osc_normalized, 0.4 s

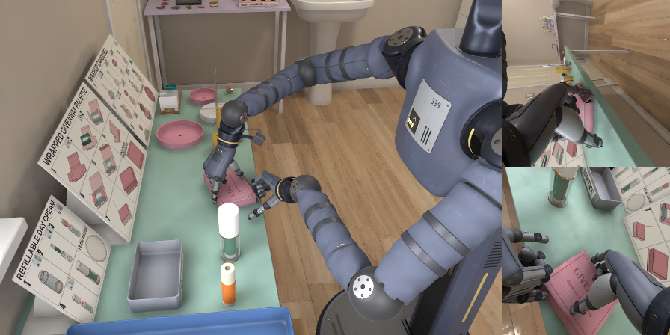R 526 -218 35, -22 -18 -96, 74 61 -28, 64, tips 15 -5 125, 14 104 124, 6 44 75, -10 40 66, -21 39 59. L 459 -157 23, 71 -17 -68, 22 98 -1, 63, tips 15 5 124, 20 -104 124, 6 -44 74, -10 -40 66, -21 -39 60. Base. Camera 560 717 778, -9 -81 -58, -99 11 0

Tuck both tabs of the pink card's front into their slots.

[0.000, 0.000, 0.000, 0.000, 0.000, 0.000, 0.00, 0.000, 0.000, 0.000, 0.001, -0.025, -0.004, 0.000, 0.000, 0.000, 0.000, 0.000, 0.000, 0.000, 0.000, 0.000, 0.000, 0.000, 0.000, -0.003, -0.004, 0.001, 0.00, 0.000, 0.000, 0.000, -0.013, 0.029, -0.003, 0.000, 0.000, 0.000, 0.000, 0.000, 0.000, 0.000, 0.000, 0.000, 0.000, 0.000, 0.000]
